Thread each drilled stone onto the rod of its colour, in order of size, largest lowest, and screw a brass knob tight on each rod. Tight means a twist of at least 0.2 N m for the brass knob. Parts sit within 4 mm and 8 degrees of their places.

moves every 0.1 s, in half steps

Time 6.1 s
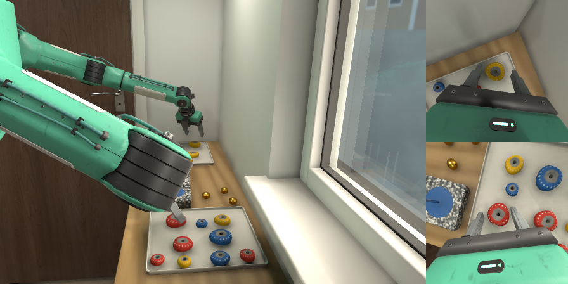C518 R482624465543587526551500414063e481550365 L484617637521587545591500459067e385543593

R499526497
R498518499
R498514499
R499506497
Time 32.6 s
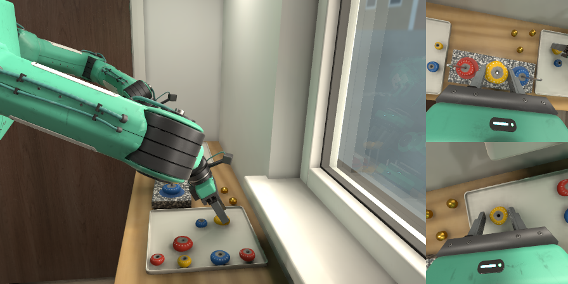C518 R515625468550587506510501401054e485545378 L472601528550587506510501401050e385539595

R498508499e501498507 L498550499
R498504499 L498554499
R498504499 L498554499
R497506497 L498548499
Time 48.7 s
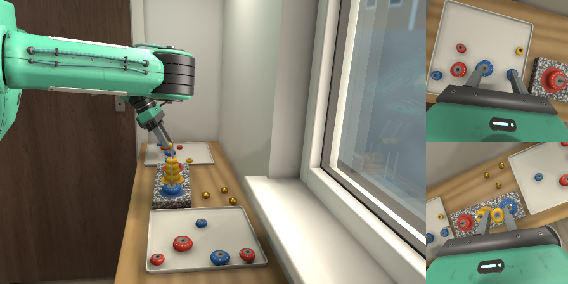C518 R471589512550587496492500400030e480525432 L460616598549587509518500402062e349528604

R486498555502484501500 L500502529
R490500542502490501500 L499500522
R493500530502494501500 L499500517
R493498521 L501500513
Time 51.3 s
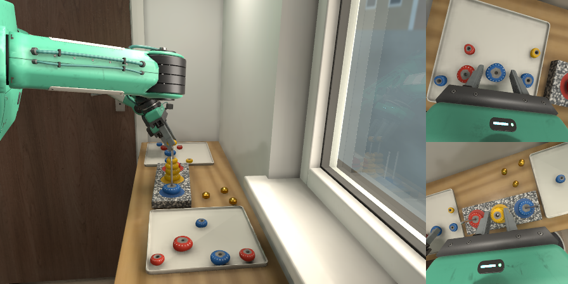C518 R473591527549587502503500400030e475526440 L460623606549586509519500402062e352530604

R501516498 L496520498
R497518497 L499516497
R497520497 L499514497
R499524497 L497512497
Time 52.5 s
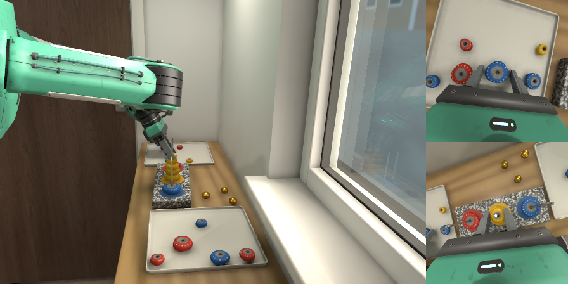C518 R473603527550587502503500400030e474533441 L459630606550586510519500402062e354533603

hold
L500502496500500500500
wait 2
L500502496500500500490
hold
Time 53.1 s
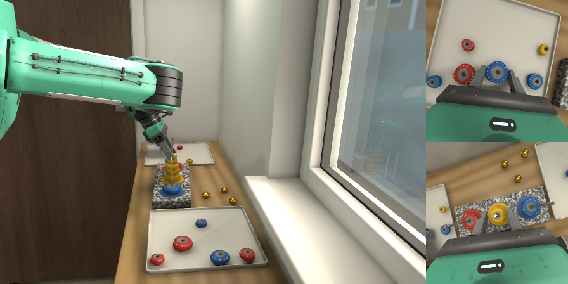C518 R473604527550587502503500400043e474533441 L459630606549586510519500402051e354533603

hold
R496480498 L500486496
R495456498e504474502 L500468491
R492428494500504500500e506460501 L499446473
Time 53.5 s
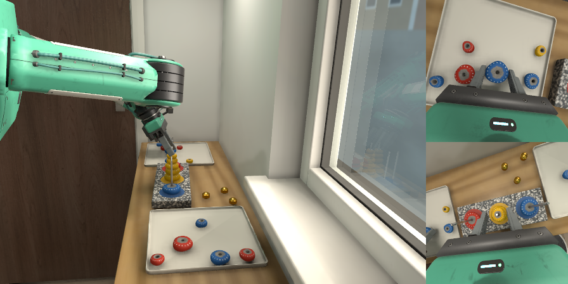C518 R472598527550587501503500400043e474531441 L460626605549586510519500402051e353532603

R491416485500508500509e509452500 L495436452
R504446453500514500500e520472476 L495442429500502500500
R523486420500520500500 L495452414
R538514401500526500500 L496460406499502502500
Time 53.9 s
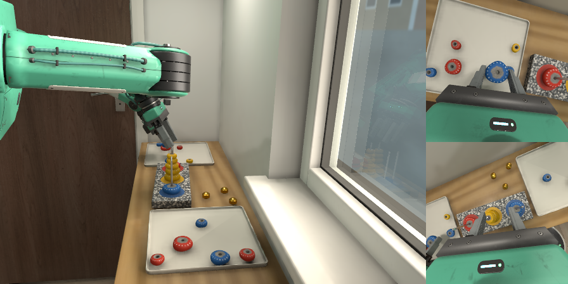C518 R475589516550587496491501400052e479524434 L459615590549587509518500402051e350529604

R539524399500528500500 L497462404500504500500
R536526402498530499500 L495462405
R534526401498532499500 L494462407500502500500e522498499
R533526403500532500500 L494462407500502500500
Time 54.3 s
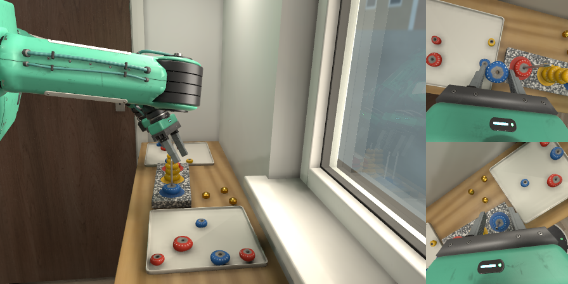C518 R483595496548587485469501405052e485528420 L458607571549587509516501401051e352529604

R534526401499534502500 L496462406500504500500
R535526399499534502500 L495464405
R536524402498536499500 L494462407
R535524404498536499500 L495462405498504499500
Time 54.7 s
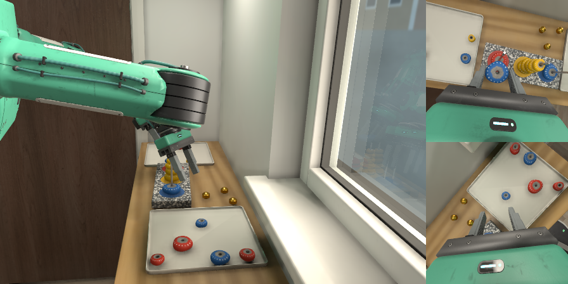C518 R491601475542587473446500416052e488532404 L458600551550587508515500401051e359530603

R535524404500534500500 L496462406
R534526401500534500500e503508427 L496464406
R534524401500534500500 L497464404500502500500
R536524402500532500500 L502468404
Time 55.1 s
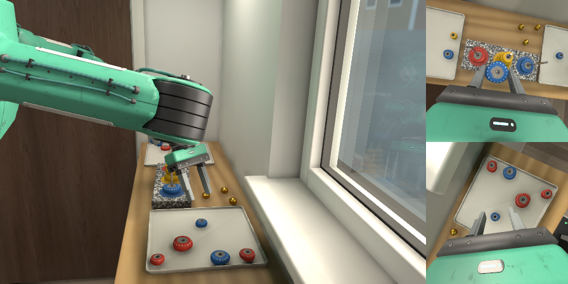C518 R499606455534587464427500432052e489534388 L458593532550586506513500401051e372533600

R536526402500530500500 L508476405500504500500
R535526404498530499500 L513482407e592514461
R531524407498528499500 L517488413
R528520418500522500500 L518494427500502500500
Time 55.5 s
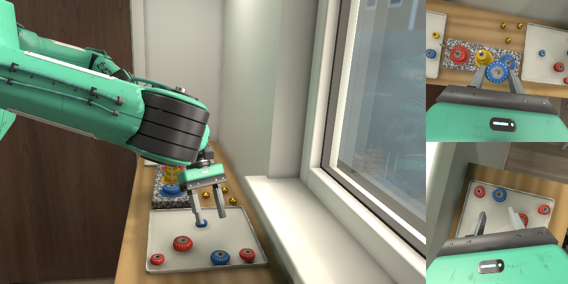C518 R507612435526587457414500449052e487536372 L462590513550587506511500401051e390536593

R522516431500516500500 L517498442
R518512447500512500500e493498468 L514498456
R515510458500508500500e495492476 L511500466
R511506470500506500500e498494486 L509500475
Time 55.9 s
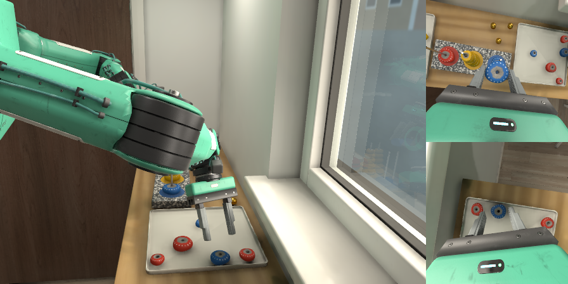C518 R511615425522587456410500456052e486536363 L465590504550587505510500401051e401539586

R505504478e496504489 L506500483
R502500486 L502498490
R500500491 L499498493
hold
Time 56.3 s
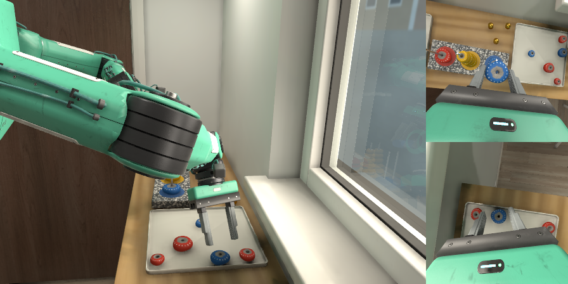C518 R512616422521587456410500457052e485536360 L466590502550587505510500401051e403539584

L498498499
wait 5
R498498504 L497498501
hold
L497498501
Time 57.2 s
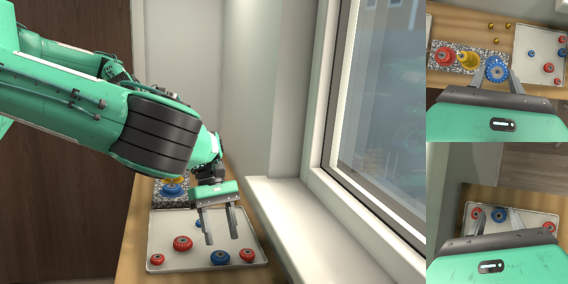C518 R512616422521587456410500456052e485536361 L466590502550587505510500401051e403539584

hold
hold
R498502499 L508500501
R498506499 L518500504
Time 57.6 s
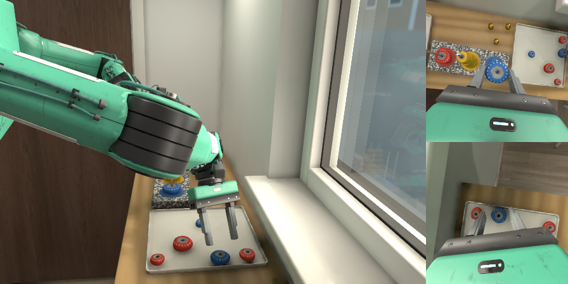C518 R512616422521587456410500457052e485536361 L467590502550587505510500401051e403539584

R497510501 L526502505
R497514501 L529504504
R497518501 L524508504
R498520499 L516510503
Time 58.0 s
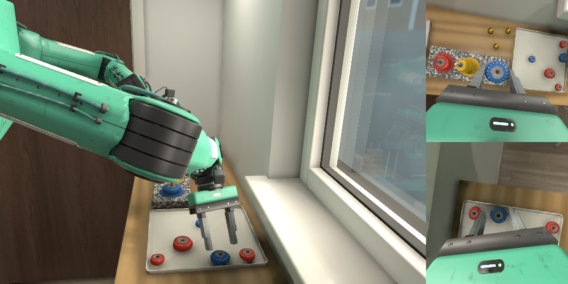C518 R512620423521587455410500457052e485538362 L473592504550587505510500401051e405539583

R498518499 L506514501
R497516501 L500516500
R497514501 L498518499
R498514499 L497520501
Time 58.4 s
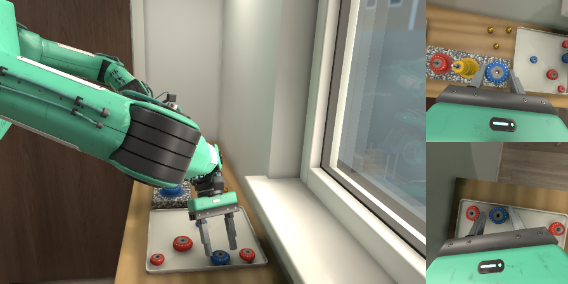C518 R512623423521587455410500457052e484540363 L474595504550587505510500401051e405541583

R498512499 L497528501
R497510501 L496536500
R497508501 L498544499
R498506499 L498550499
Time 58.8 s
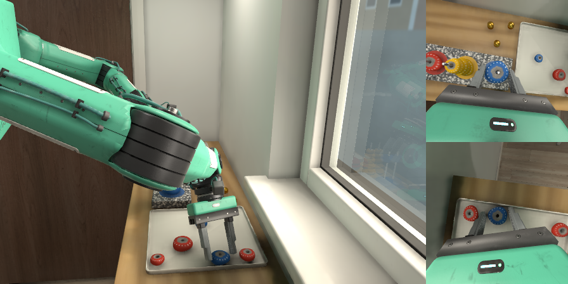C518 R512626423521587455410500457052e484541363 L474605504550587505510500401051e404545582

R498506499 L498554499
R500506500 L498554499
R497504501 L496548498
R497504501 L496540498
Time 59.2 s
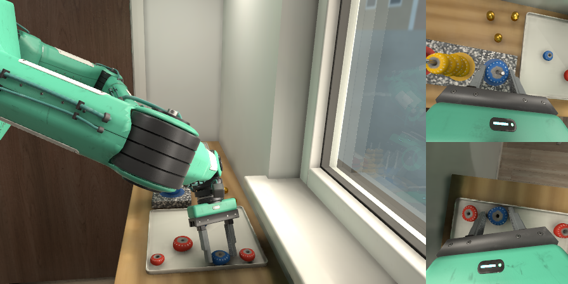C518 R512627423521587455410500457052e484542364 L474615504550587505510500401051e402551580

L498524499
R498502499 L498512499
hold
hold
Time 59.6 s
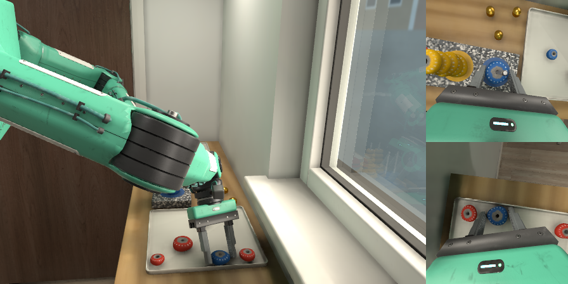C518 R512628423521587455410500457052e484543364 L474619504550587505510500401051e402553580

hold
R498498499500500500486 L497498501500500500513
hold
hold
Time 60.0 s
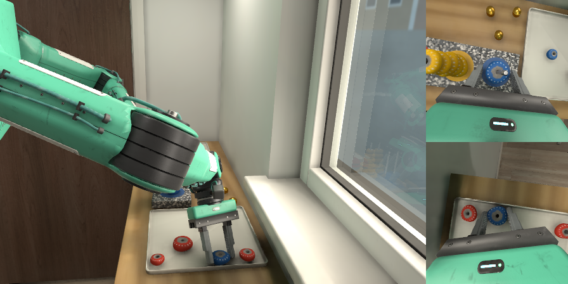C518 R512628423521587455410500457045e484543364 L474619504550587505510500401064e402553580

hold
hold
R498498499500500500490
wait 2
R497480501 L483494499
R495460506 L464490497
R486444527500492500500e510474511 L439484499
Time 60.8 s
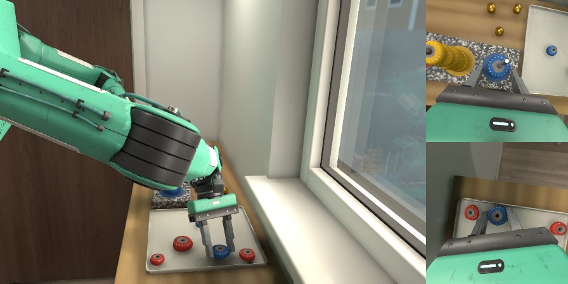C518 R512625423521587456410500457044e484541363 L470618503550587505510500401064e400553581

R474440548498484499500e514474526 L426480508500498500482
R462446569498478499500e516480542 L439484543500490500500
R455458581500472500500e514492552 L464492576500480500500
R454466587500468500500e513492559 L479496594500474500500
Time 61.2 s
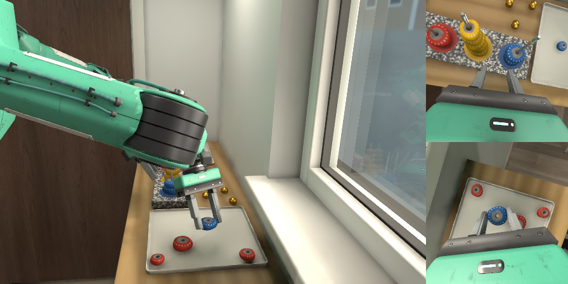C518 R503613439529587460420500440044e487537371 L458615514549586510520500402046e391551588

R455466585500466500500e511490562 L485496596500472500500
R454466582500464500500e510488561 L487496597500470500500
R454466582502462501500e508486565 L487496597500468500500
R456466583502460501500 L488496595500466500500
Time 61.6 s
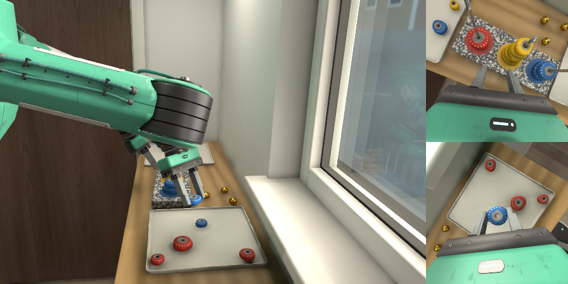C518 R494606456539587469439500421044e489534384 L455614535546587520541500409046e378546595

R456466583501460498500 L490496594502464501500
R454466582501460498500 L493498593502464501500
R454466582502462501500 L497500593500466500500
R454466582502462501500 L505500595500466500500
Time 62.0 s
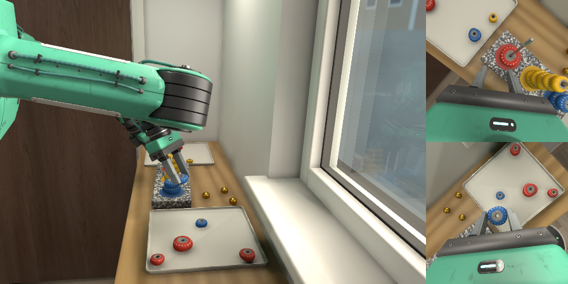C518 R485600472546587480460500408044e489531397 L454614552540587530561500421046e368543599

R454466582500464500500 L513502594500468500500
R455466581500466500500e493476569 L519502588500470500500
R459468576502470501500 L521504580502474501500e504492502
R463472567502476501500 L522502567502480501500e509494500
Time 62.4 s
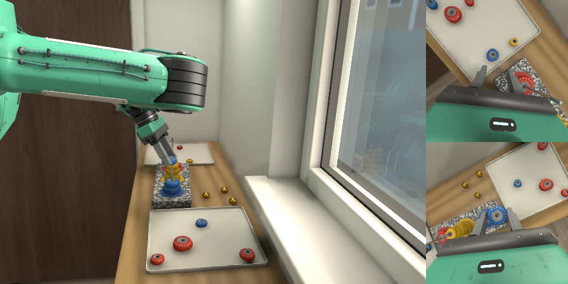C518 R475593491549587493487500401044e487527412 L457616574531587539578500437046e366540600

R469476554502482501500 L520502553500484500500e509494500
R475482541501486498500 L515502540501488498500
R480484530501490498500 L512502532503492499500
R484486521 L510500522
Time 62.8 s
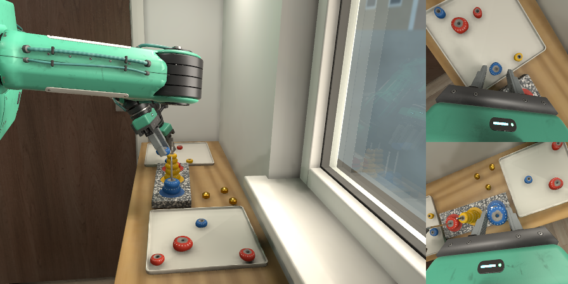C518 R470590500550587498496500400044e485525420 L461617583528587541583500444046e367540600

R489490515 L509498515500498500500
R493494510 L505498509
R496496505 L502498505
R497496501
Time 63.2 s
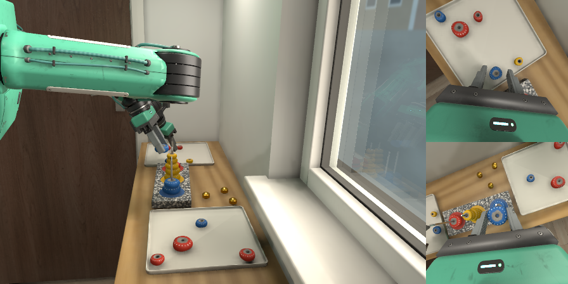C518 R468589502550587498496500400044e484524423 L462617585528587541583500444046e367539600

hold
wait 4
R498498495 L500498496
R499498493
hold
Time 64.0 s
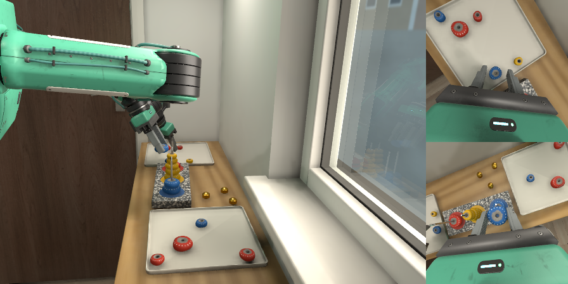C518 R468589502550587498496500400044e484524423 L462617584528587541583500444046e368540600

hold
hold
R507498499 L499500497
R516500498 L497506497
R527504499 L498512495
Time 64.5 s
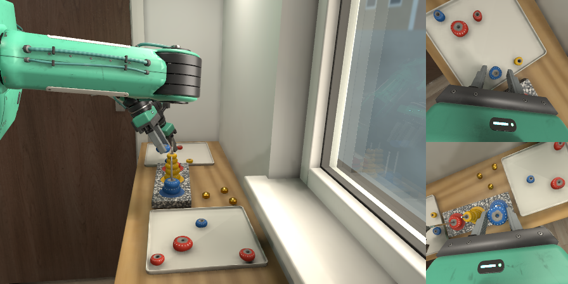C518 R470589502550587498496500400044e484524422 L462618584528587541583500444046e368540600

R529506498 L500516496
R525508498 L500520496
R516510498 L499522497
R505512498 L497520497
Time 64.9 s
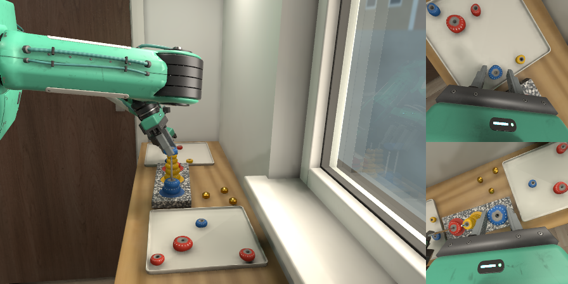C518 R476591502550587498496500400044e485525420 L462622584528587541583500444046e369542599

R499516497 L497518497
R497518497 L499516497
R499522497 L499512497
R499530497 L499510497
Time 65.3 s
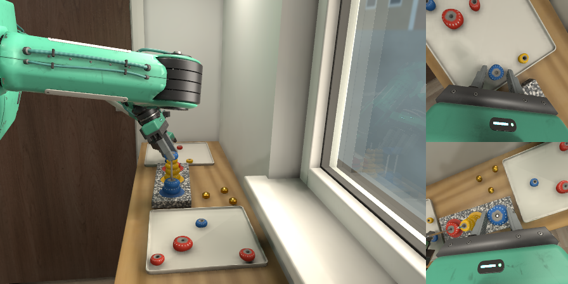C518 R476594502550587498496500400044e485527420 L462626584528587541583500444046e369544598

R498538499 L499510497
R496544498 L499508497
R497550497 L498506499
R497548497 L498504499
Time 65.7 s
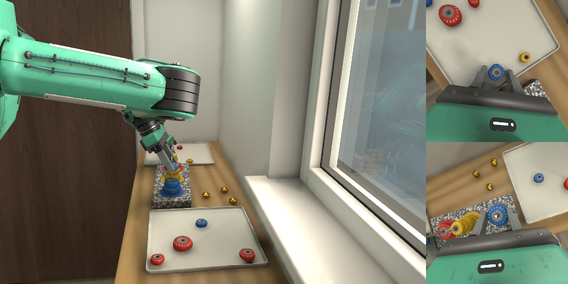C518 R476605502550587498496500400044e483533421 L462628584528587541583500444046e369545598

R499542497 L499504497
R499528497 L499502497
R499516497 L499502497
hold
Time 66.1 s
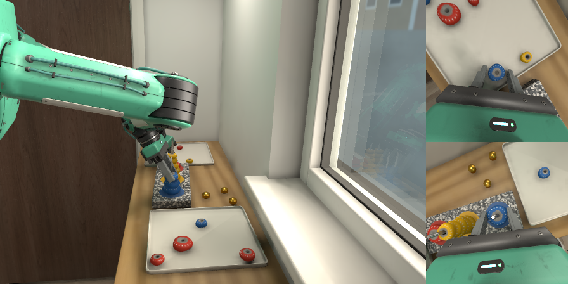C518 R476612502550587498496500400044e482537422 L462629584528587541583500444046e370545597

R499500497
R499498497500500500513 L498498499500500500484
hold
hold
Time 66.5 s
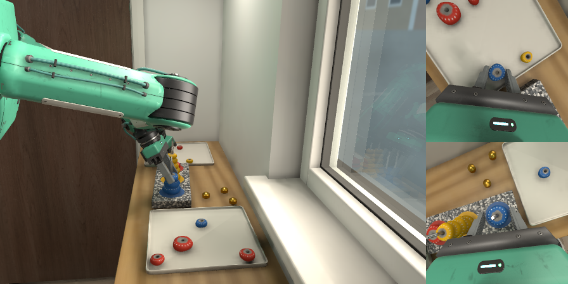C518 R476612502550587498496500400057e482537422 L462630584528587541583500444037e370545597

hold
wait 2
R485494500 L499480497500500500490
R468490499e497496512 L499460493
R446484498e494496517 L496436480500506500500
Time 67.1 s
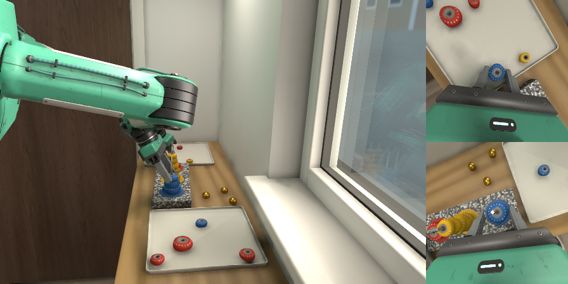C518 R473611502550587498496500400057e482537423 L462626583528587541583500444037e369544598

R435480493500498500500e494498517 L493422462501512498500
R446484464500494500500 L490418445501516498500
R469490433500490500500 L489424431502520501500
R489496412500486500500 L490428425501524503500
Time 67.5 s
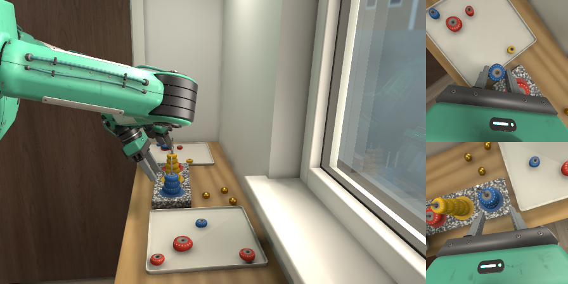C518 R462608496550586500500500400057e483536420 L460610573533586538576500435037e367539600

R502500409500484500500 L488428424500526500500
R514502412500482500500e524478412 L488430424500528500500
R521504415500482500500e522474409 L489436423500528500500
R529506417500480500500e516474402 L497444415500528500500e532484497
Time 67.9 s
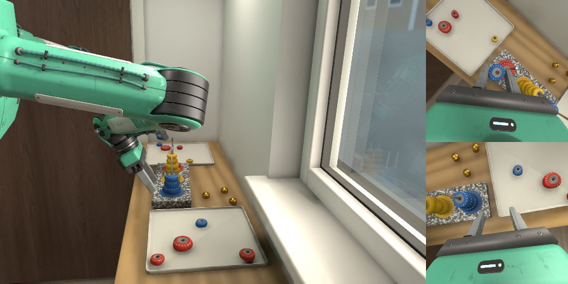C518 R465609477550586507513500401057e488532402 L458596557540586531561500421037e368535601

R535510417499480502500e512474396 L500456408500530500500
R543510420500480500500e506472395 L507468402500530500500
R544512421500480500500e500472394 L510480399500528500500
R545510424500480500500e493472394 L515490399500528500500
